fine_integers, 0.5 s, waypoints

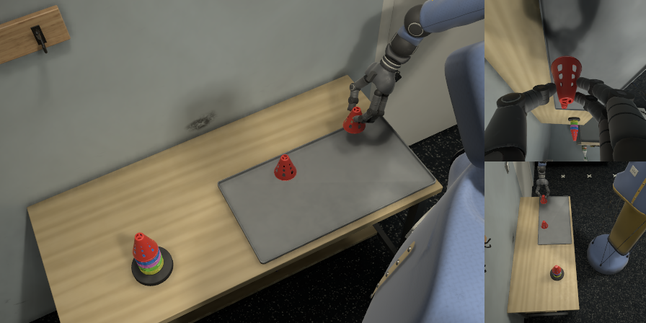R 553 -664 151, 26 45 -85, -87 50 0, 32, tips 0 -27 176, 15 29 178, -15 25 178. Base. Camera 56 487 1570, 39 -45 -80, -82 -57 -8
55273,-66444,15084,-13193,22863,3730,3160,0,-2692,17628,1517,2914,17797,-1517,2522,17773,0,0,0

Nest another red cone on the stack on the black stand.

55264,-66424,15655,-13207,22854,3807,1634,0,-1820,17330,1517,2135,17612,-1517,1850,17562,1,-3,0
